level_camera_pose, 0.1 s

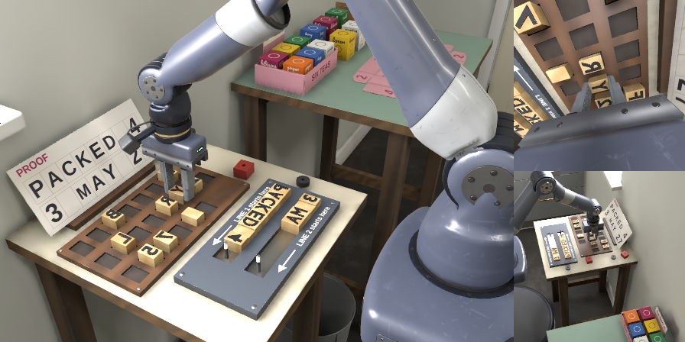R -150 578 774, 0 100 0, -86 0 51, 33. Base. Camera 607, -1 57 82, 100 1 0
R463644443500600500414500551033 B500500500

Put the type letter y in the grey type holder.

R463640443500600500414500551025
